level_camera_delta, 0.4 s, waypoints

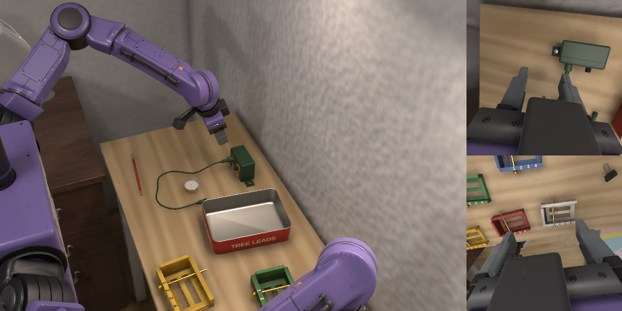R 161 799 427, 0 100 0, 39 0 -92, 94. L -21 949 1146, 22 92 32, 36 23 -91, 50. Camera 1069, 1 67 74, 100 -2 0

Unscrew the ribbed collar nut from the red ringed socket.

R499500500 L504508499502500498500
